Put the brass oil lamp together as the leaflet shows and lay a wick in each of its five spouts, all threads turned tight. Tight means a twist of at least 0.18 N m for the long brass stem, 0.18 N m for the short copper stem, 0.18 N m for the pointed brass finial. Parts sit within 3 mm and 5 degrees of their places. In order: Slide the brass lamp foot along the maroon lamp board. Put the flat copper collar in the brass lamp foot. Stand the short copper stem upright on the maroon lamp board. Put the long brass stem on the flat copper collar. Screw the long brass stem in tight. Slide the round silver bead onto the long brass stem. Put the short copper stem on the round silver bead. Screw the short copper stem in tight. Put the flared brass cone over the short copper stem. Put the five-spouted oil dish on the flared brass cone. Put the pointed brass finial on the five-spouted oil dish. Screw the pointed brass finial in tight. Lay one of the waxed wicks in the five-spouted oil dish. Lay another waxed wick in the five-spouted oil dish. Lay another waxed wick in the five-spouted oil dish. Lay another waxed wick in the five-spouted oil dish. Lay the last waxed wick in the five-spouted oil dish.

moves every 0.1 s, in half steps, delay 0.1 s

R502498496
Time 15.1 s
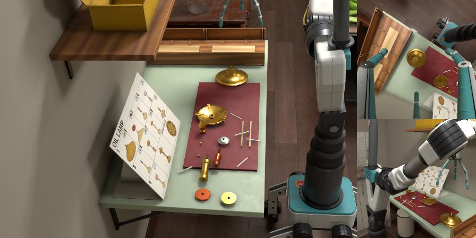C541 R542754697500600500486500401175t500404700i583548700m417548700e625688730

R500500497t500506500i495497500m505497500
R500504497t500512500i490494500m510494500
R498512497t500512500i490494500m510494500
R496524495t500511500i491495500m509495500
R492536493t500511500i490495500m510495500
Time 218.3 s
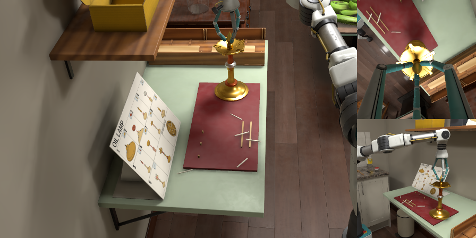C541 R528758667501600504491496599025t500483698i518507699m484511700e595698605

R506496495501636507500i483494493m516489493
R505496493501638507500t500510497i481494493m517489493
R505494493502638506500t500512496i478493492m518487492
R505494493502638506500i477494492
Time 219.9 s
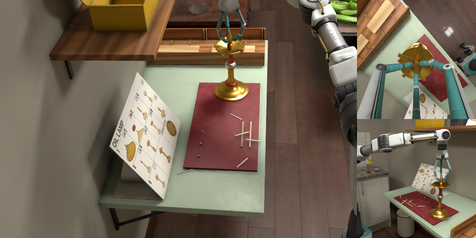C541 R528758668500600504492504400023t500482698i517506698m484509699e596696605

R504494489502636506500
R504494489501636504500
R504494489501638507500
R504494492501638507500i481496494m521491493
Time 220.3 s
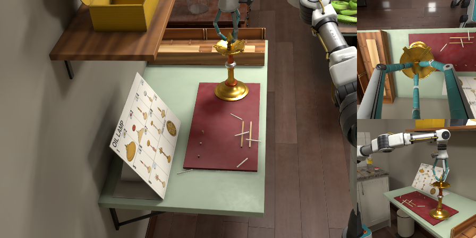C541 R528758667501600505422504438023t500483698i516507698m483509699e596696604

R503494490501638507500
R504494492501638507500e487504500
R503494490502634506500e486504501
R504494492501618504500e486506498
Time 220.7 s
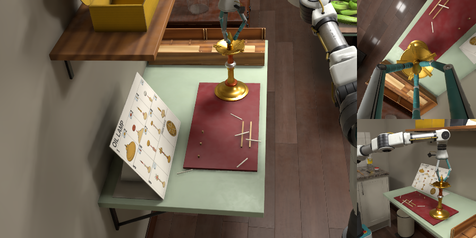C541 R528758667501600505401500516023t500483697i516507698m483510700e596695604

R504494492501596504500t500512496i481494494m522490491
R502494493500560503500
R505494493500530503500
hold
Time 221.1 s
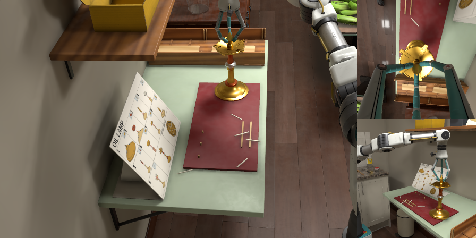C541 R528758667501600504417498556023t500484697i516507699m483510699e596695604

hold
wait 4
R503492495
hold
hold
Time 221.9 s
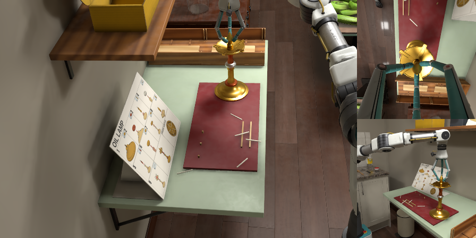C541 R528758667500600504418498557023t500484697i517507699m483510699e596695604

Rt500510497i482495494m520492492
Rt500512496i480494493m522490491
hold
Rt500506498i490497497m511495496
R505492493502496499500t500500499i500500501m500500501
R505492493502484499500t500499500i501501500m499501500
R505494493500462497500t500499500i501501500m499501500
R505496493500432497500t500498500i501501499m499501499
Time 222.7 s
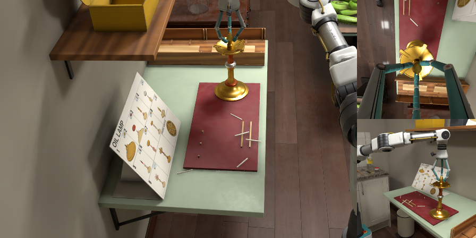C541 R528758667501600505415498552027t500482697i518507699m481511700e596695604

R503498495499400496500t500498500i502501499m499501499
R503498495499378496500t500497500i502501500m499501499
R505498493499366493500i503502500m498502500
R505498493499362493500t500498501i502503500m498501500
